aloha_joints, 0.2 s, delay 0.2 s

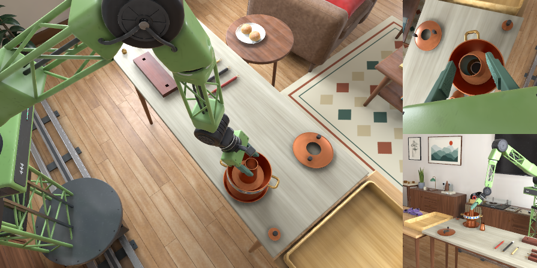R joints 6 57 115 -151 32 -4, 900 -149 186, 54 -32 -78, -53 -85 -3, 66. Torso joints 866. Camera 676 -482 1109, 7 47 -88, 98 -21 -3
[0.103, 0.994, 2.009, -2.629, 0.554, -0.066, 0.63, 0.866]

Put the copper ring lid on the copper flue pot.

[0.091, 0.975, 1.921, -2.497, 0.463, -0.199, 0.63, 0.866]
